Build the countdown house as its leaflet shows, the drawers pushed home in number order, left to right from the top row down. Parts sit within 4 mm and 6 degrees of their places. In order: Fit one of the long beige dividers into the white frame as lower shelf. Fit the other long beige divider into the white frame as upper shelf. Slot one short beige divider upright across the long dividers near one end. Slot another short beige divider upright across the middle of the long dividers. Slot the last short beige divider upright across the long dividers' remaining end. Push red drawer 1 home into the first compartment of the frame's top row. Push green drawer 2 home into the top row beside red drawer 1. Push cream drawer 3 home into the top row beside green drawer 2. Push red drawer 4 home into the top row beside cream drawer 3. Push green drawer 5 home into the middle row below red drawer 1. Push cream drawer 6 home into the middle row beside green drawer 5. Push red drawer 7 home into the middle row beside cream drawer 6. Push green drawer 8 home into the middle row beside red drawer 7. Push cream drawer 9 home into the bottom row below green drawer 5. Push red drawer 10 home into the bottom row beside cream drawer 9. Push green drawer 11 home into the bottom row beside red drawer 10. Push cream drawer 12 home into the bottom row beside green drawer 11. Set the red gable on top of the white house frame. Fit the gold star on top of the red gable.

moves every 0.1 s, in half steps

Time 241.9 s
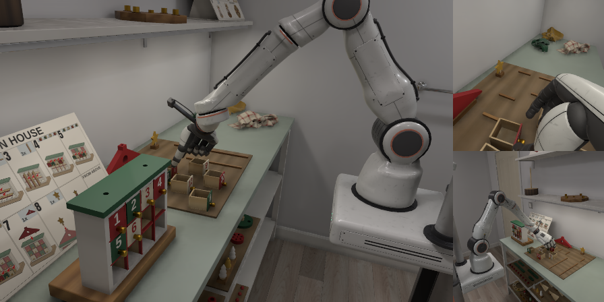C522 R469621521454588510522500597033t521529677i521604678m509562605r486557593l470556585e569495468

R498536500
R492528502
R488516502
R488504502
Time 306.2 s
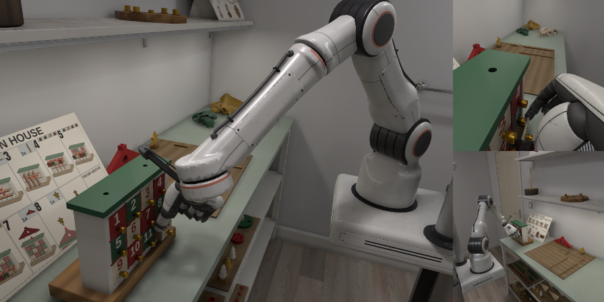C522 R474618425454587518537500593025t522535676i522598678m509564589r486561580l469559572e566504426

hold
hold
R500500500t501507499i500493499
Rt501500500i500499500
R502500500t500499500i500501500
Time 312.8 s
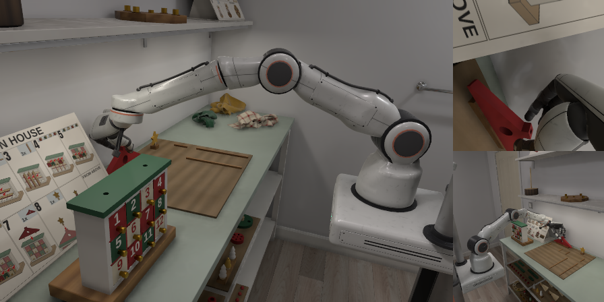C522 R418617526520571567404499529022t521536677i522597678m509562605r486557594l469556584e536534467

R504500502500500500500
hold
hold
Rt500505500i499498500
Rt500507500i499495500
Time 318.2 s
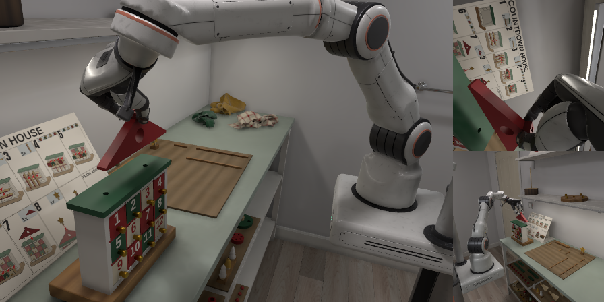C522 R456555419521571567405498532004t521549676i522584678m509564590r486560579l469560572e564506426

R491516416500502500500
R494524444
R497530470
R502522490
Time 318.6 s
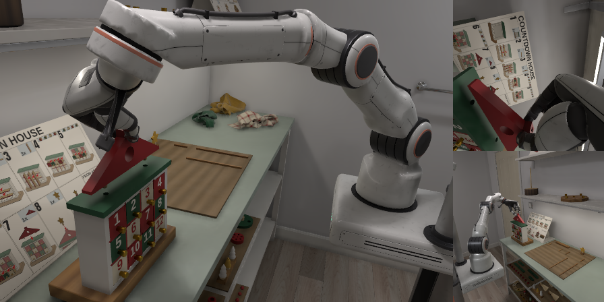C522 R455561408522571567406498533004t521549676i522584678m509564590r486560579l469560572e558518418

R504512500
hold
hold
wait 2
R504498500
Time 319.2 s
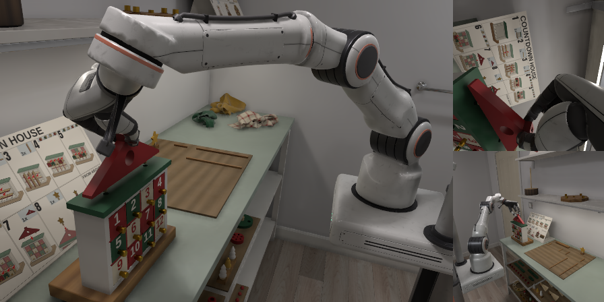C522 R455562408522571567406498533004t521549676i522584678m509564590r486560579l469560572e558518418

R504500500500498502500
R506502502498498502500
R506502502
R504502502
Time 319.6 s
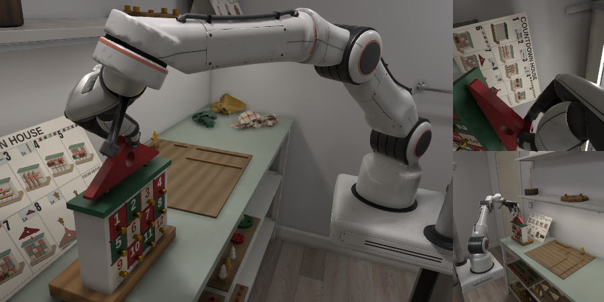C522 R455563408521572567405497532004t521549676i522584678m509564590r486560579l469560572e559516418

R504506502
R504506502
R504506502
R504506502
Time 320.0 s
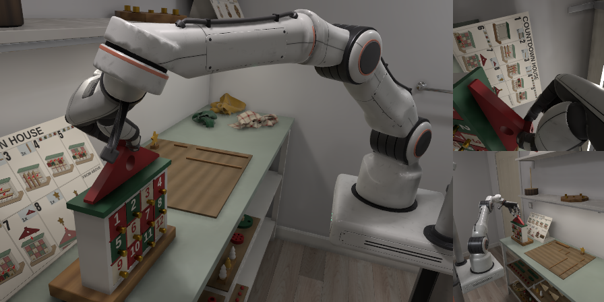C522 R455564408521572567405497533004t521549676i522584678m509564590r486560579l469560572e559516418

R502506502
R502504502
R504502502
R504500502
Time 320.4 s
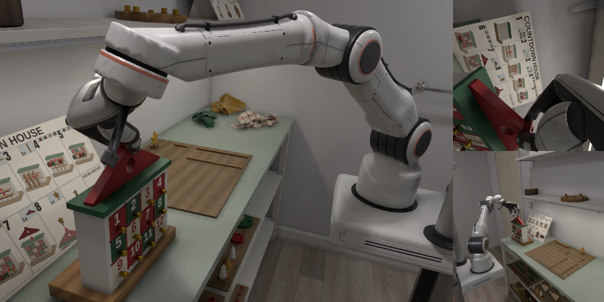C522 R455566408521572567405497533004t521549676i522584678m509564590r486560579l469560572e559516418

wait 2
Rt501509497i502491497
Rt501500500i500499500
Rt500499500i500501500
Rt500499500i499502500
Rt500498500i500502500
Rt500498500i499502500
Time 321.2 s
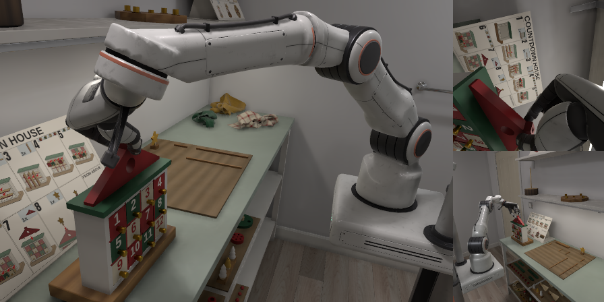C522 R455566408521572567405497533007t521546677i522587678m509564590r486560579l469560572e559516418

Rt500491500i499508500m500498504r500500504l501497503
Rt500490500i499510500m500499505r500498505l500498504
Rm499498511r500498510l501497508
Rm499501507l500499505
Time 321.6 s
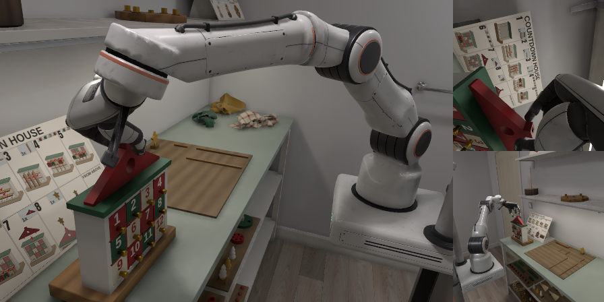C522 R455566408521572567405497532022t521536677i521597678m509562598r486558587l469556579e559516418

Rm500500504
Rm500500503r500500503l500500502
Rm500500503r500500503l501500502
Rm500500503l501500502
R502494500m500500503r500499502l501500502
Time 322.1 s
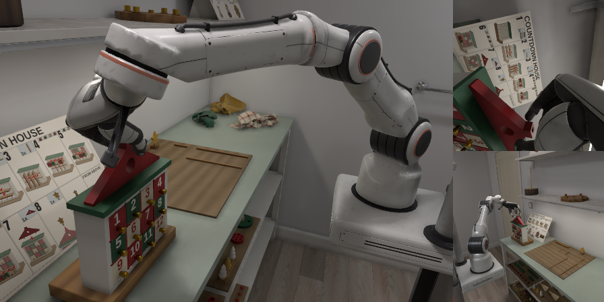C522 R455566408521572567405497532023t521536676i521598678m509562602r486558592l470556582e559516418

Rm500500503l500500502
R504486502m500500503
R504474504l500499501
R502458506
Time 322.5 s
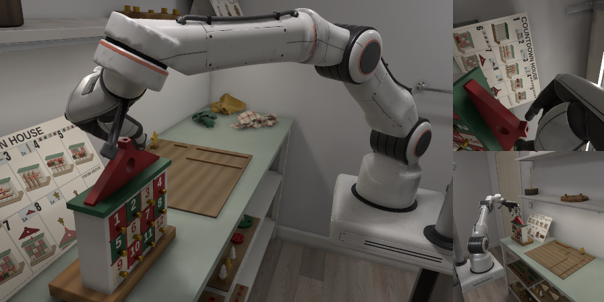C522 R455562408521572567405497532023t521536677i521598678m509561605r486557594l469556584e559516418

R503452514498500502500
R501460534496500502500
R499480562494500500500
R495506584492500500500
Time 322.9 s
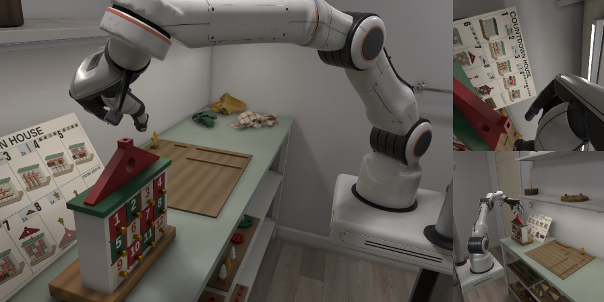C522 R454556418520574564405498532023t521536677i521598678m509561605r486557593l469555584e561511423

R494522598490498502500
R494530608490498504500
R496532606490498504500
R494534606492500504500
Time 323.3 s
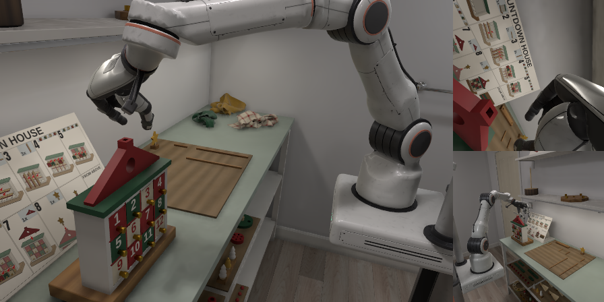C522 R452563440518578560405498532023t521536677i521598678m509561605r486557593l469555584e567500436

R494534606492500504500
R494536608490498502500
R494534608490498502500
R494534608492498504500
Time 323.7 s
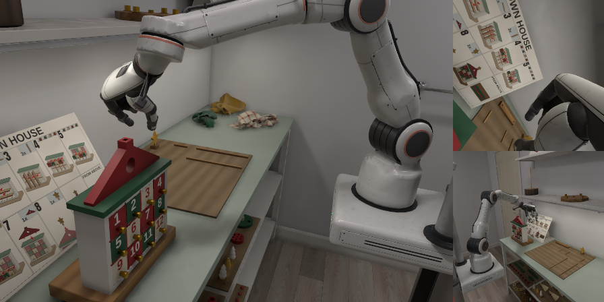C522 R450572463517582555405499531023t521536677i521598678m509561605r486557593l469555584e570495446

R492536606492498504500
R494536606490500504500
R494534608490500504500
R492534610492498504500
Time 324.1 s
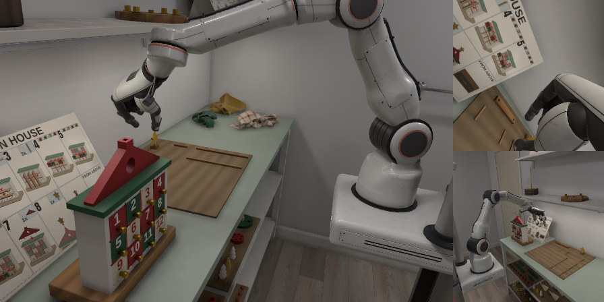C522 R448579483516585550405500531023t521536677i521598678m509561605r486557593l469555584e570494455

R492536608492498504500
R492536606492498504500
R492534608492498504500
R494534606492498504500
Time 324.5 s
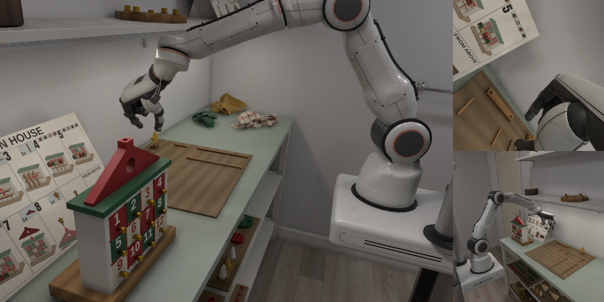C522 R446589509514589544405501530023t521536677i521598678m509561605r486557593l469555584e568495464

R494536606492500506500
R492536608492500506500
R490536610494498504500
R490534610494498504500
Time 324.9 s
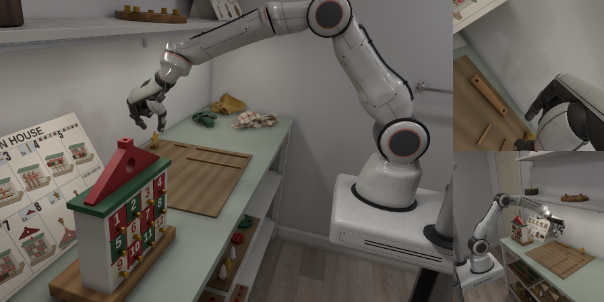C522 R444597532512591539404501529023t521536677i521598678m509561605r486557593l469555584e563500474

R490532610492498504500
R488528609492498504500
R486526611494500504500
R484524611494500504500
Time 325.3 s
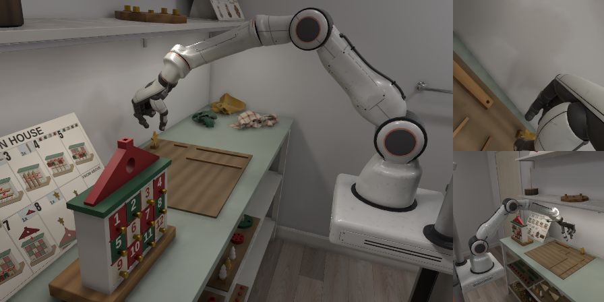C522 R441603553511594533404501529023t521536677i521598678m509561605r486557593l469555584e557509487

R484522609492498506500
R484524609492498506500
R484528603494500504500
R485532587494500504500
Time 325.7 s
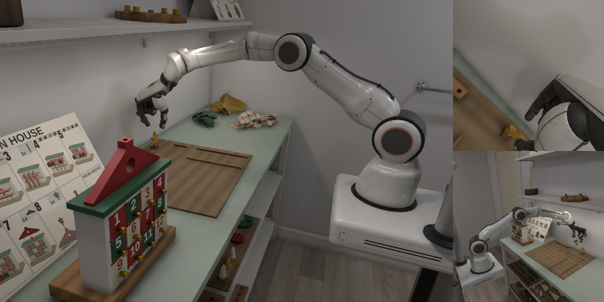C522 R437610578509596527404501529023t521536677i521598678m509561605r486557593l469555584e551525500

R491536564496498504500
R495530536498498504500
R497520514
R498510504
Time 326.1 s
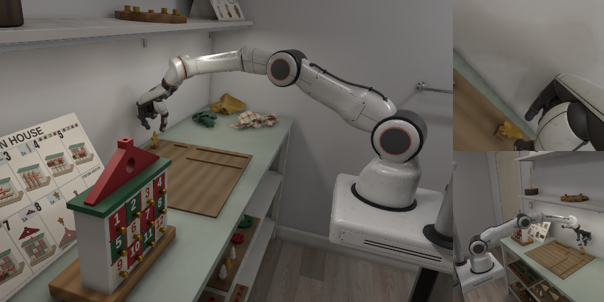C522 R436616585508597525404501528023t521536677i521598678m509561605r486557593l469555584e549538507

hold
hold
hold
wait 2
R502498496
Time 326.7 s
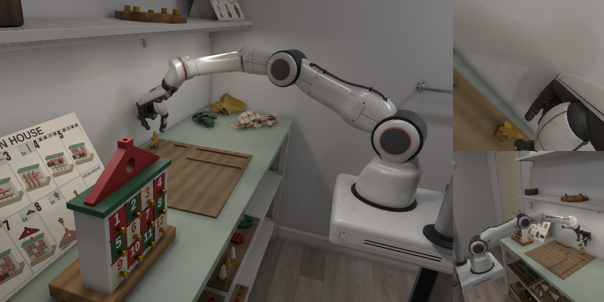C522 R436616585507597525404500528023t521536677i521598678m509561605r486557593l469555584e549538507

hold
hold
hold
R502504498
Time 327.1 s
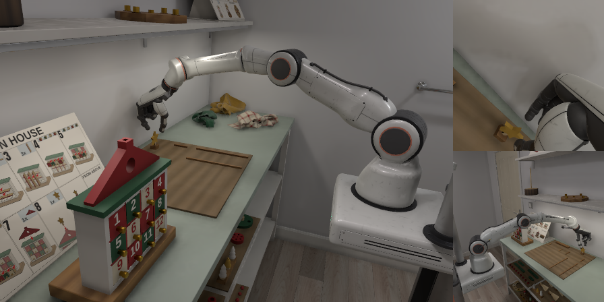C522 R435616585507597525404500528023t521536677i521598678m509561605r486557593l469555584e549537507

R502514496
R502528496500502500500
R502536496
R502538496
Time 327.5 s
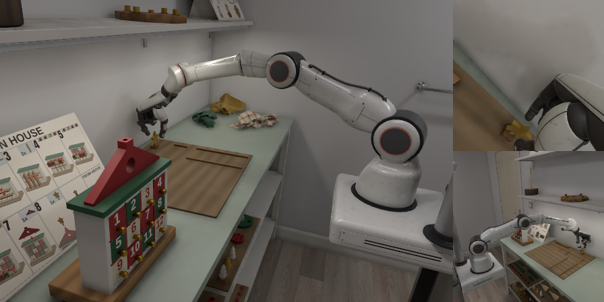C522 R435623584508597525404500528023t521536677i521598678m509561605r486557593l469555584e548539507

R502532498
R502522498500500502500
R502512498
R504504498
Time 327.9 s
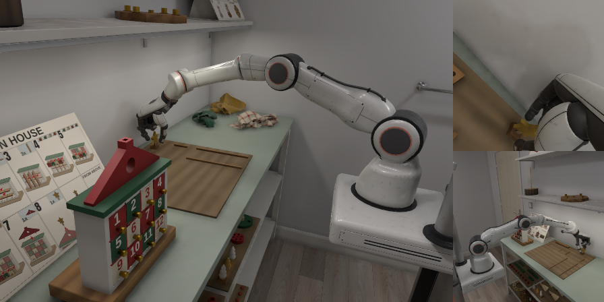C522 R435628584507597525404500529023t521536677i521598678m509561605r486557593l469555584e548541507

hold
R502498500
hold
hold
Rt500503500i500496500
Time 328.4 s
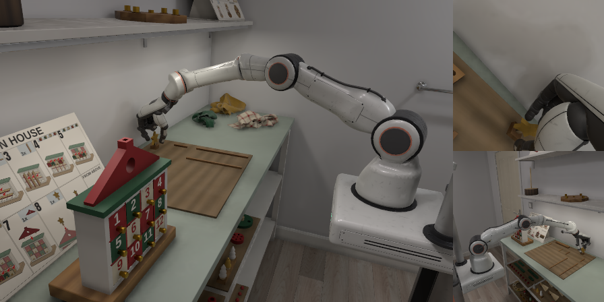C522 R435628584507597525404500528023t521536677i521598678m509561605r486557593l469555584e548541507

Rt500505500i500493500
hold
Rt500504500i500493499
Rt500504500i500493500
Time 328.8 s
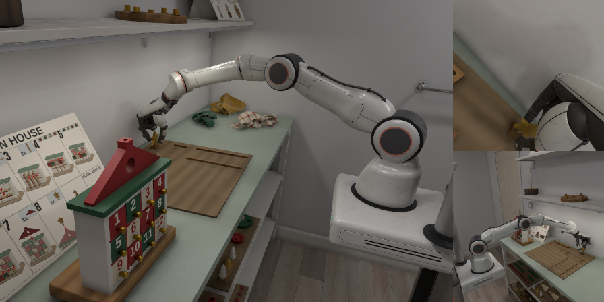C522 R435628584507597525404500528014t521541677i522591678m509562605r486557593l469555584e548541507

Rt500504500
Rt500504500i500495500
Rt500504500i501493500
Rt500504500i501494500
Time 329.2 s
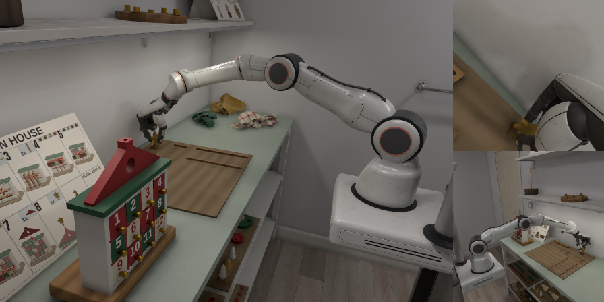C522 R435628584507597525404500528006t521545677i522584679m509562605r486557593l469555584e548541507

Rt500504500i501494500
Rt500504500i501493500
Rt500504500i501494500
Rt500505500i500497499
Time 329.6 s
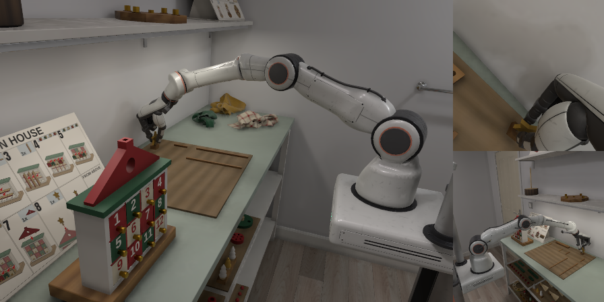C522 R435628584507597525404500528000t521550677i523577680m509562605r486557593l469555584e548541507

Rt500502500
Rt500504498i501491497m500500499
Rt501509497i502488496m500500496r500500496l501501497
Rt501514495i502485495m500499495l501501496
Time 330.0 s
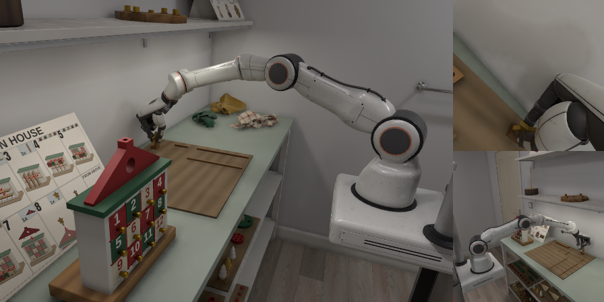C522 R435628584507597525404500528000t521549677i524573678m509562604r486557593l470555584e548541507

R504494498t501516495i502488496m500500495r500500496
R504490498i502489496m500500495r500500496l501501496
R502480498t501514496m500500495r500500496
R502472498m500500496r500501496l501501497
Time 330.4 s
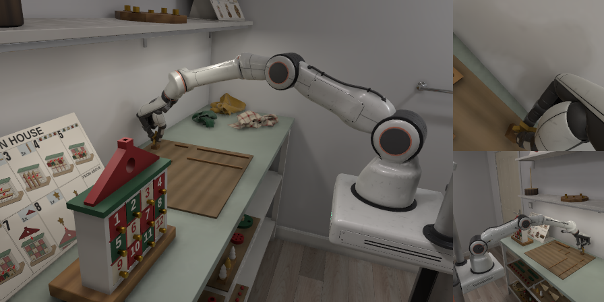C522 R435627584507597525404500529000t521549677i524572678m509562598r486557588l470557579e548540507

R502470498t501515496m500500496r500501496l500501497
R502474498m500500496r500501496l500501497
R502484498i501491497m500500496r499501496l500501497
hold
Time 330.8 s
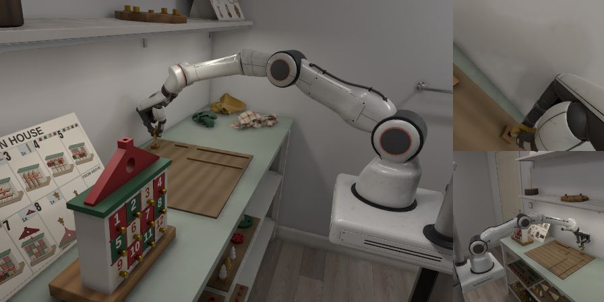C522 R435622584507597525404500529000t521548677i524571678m509561593r486558583l470558575e548538506

Rt503516495m500502497r499502498l500501498
hold
hold
R504494500m500501499r500502498l500500499
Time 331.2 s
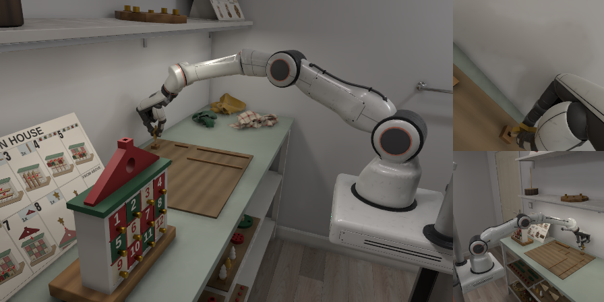C522 R435621584507597525404500528000t521548677i524572678m509563589r486560581l469559573e548538506

R504486496
R505472486
R507462468498502502500
R512456443
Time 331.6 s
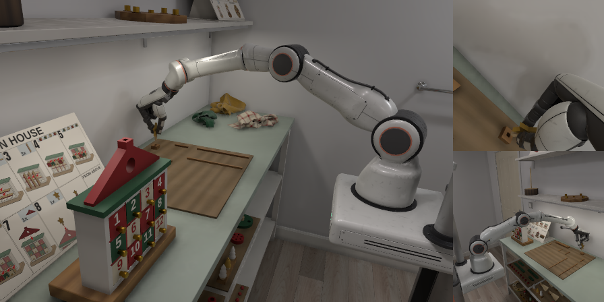C522 R436617581506597524404499529000t521548677i524572678m509564589r486561579l469559572e550532504

R517456423496502502500
R518458409496504504500
R520462403496504502500
R520464399496504502500
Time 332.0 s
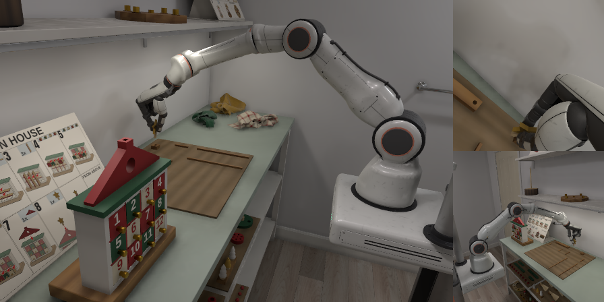C522 R439608562504597522405496531000t521549677i524572678m509564589r486561579l469559572e556514494

R520464399
R520462397496502500500
R518460399494504502500
R516460401t504516496i501491497
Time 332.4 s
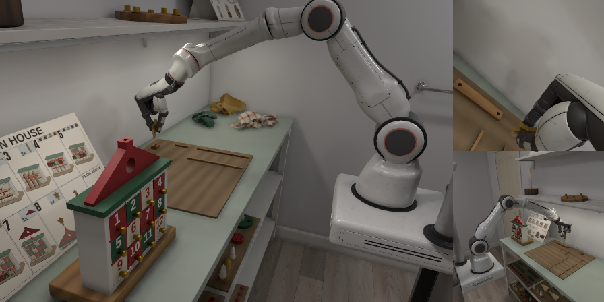C522 R443601543502598521406494533000t521549677i524572678m509564589r486561579l469559572e564501483

R514458401496504500500
R512456401496504500500
R512454401496504502500
R512454403496502502500
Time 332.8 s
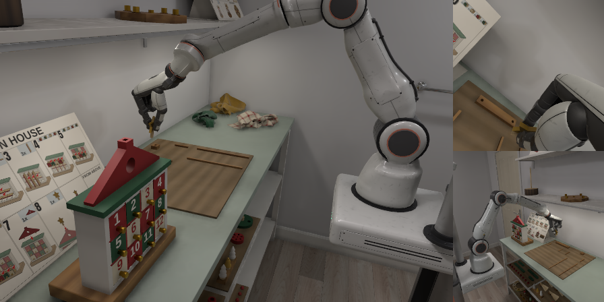C522 R446591519499598519407492536000t521549677i524572678m509564589r486561579l469559572e572493473

R512454401494502502500
R510454404494504502500
R510456404
R512454403496502500500
